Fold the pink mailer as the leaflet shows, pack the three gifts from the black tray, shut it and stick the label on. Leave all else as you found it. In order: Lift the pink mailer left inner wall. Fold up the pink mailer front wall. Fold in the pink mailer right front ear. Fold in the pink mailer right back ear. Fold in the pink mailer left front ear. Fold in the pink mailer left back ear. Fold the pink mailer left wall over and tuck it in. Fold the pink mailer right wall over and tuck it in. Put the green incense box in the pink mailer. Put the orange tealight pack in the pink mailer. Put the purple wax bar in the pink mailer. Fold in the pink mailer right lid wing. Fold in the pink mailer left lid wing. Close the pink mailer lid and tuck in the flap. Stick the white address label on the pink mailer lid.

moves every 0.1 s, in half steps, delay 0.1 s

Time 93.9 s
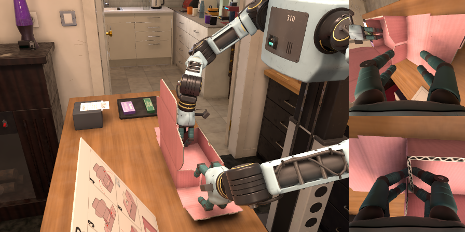C528 R506638473486599495531500405000t517502627i519515629m481507626r481493626e528577548 L524623396476564573516577438065t518541632i519460632m481460632r481540632e607564365

L526476441510504497500t500504499i500496499r500504499
L526482441512504498500m500499500
L523498444510502499500t500499500
L518522450509502498500i500501500
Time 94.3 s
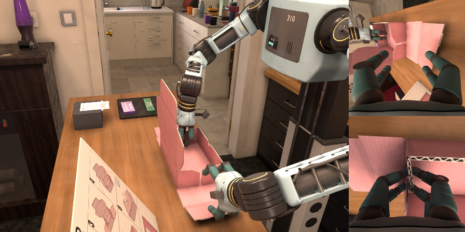C528 R506638473486599496531500405000t517502627i519515629m481507626r481493626e528577548 L528620387478560577516580442072t518544631i519456631m481456631r481544631e608562364

L512544461507502499500
L507560471t500499500m500501500r500499500
L500558479i500501500
hold
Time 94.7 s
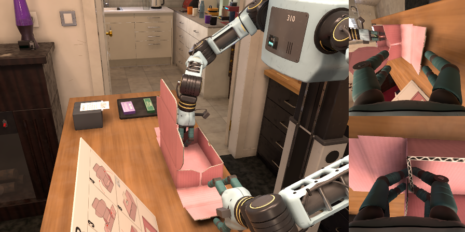C528 R506639473486599496531500405000t517502627i519515629m481507626r481493626e528577548 L531626383479557579515582445071t518543631i519456631m481456631r481543631e605567366

L496522493
hold
hold
hold
hold
